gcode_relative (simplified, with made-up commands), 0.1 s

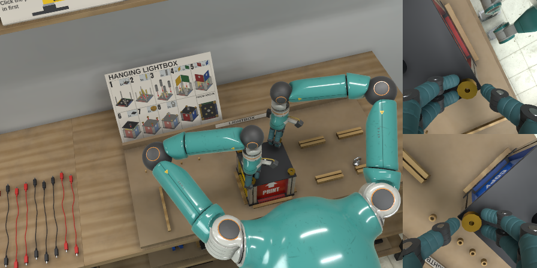R 470 -58 165, 0 0 -100, -77 64 0, 26, tips 0 -22 146, 12 22 146, -12 22 146. L 325 84 163, 1 0 -100, -85 52 0, 27, tips 0 22 145, 12 -21 146, -12 -21 146. Base. Camera -558 350 1549, 63 -8 -77, -22 -97 -8

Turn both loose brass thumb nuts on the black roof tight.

T1 G91 G1 X0.7 Y0.8 Z0.0 A-0.4 B-0.1 C12.1 S28.7
T2 G91 G1 X0.3 Y0.1 Z-0.6 A0.2 B0.1 C11.9 S27.9
T2 M100 (index) 0.0 -1.0 -0.1
